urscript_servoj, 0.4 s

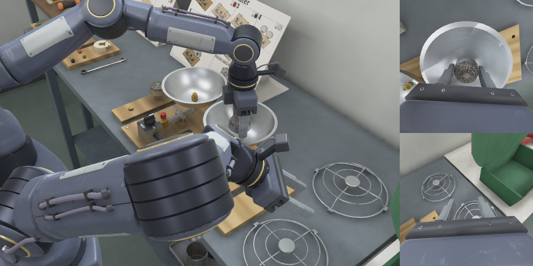R joints 53 37 53 123 51 -61 114, 510 -369 137, 65 -45 -61, -56 -83 1, 54. L joints -18 75 32 44 -49 81 -161, 586 -90 104, 0 0 -100, -46 -89 0, 56. Torso joints 569. Base. Camera 39 -691 765, 44 62 -65, 81 -58 -1
servoj([0.9286, 0.6436, 0.9194, 2.1477, 0.8915, -1.0688, 1.9882]) # right
rq_move(129) # right
servoj([-0.3211, 1.3111, 0.5663, 0.7721, -0.8599, 1.4181, -2.8044]) # left
rq_move(126) # left
set_torso([0.569])
set_base([0.000, 0.000, 0.0000])

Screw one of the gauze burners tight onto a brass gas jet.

servoj([0.9285, 0.6432, 0.9198, 2.1487, 0.8917, -1.0695, 1.9888]) # right
servoj([-0.3218, 1.3130, 0.5654, 0.7729, -0.8604, 1.4168, -2.8021]) # left
rq_move(103) # left
set_base([0.000, 0.000, -0.0002])
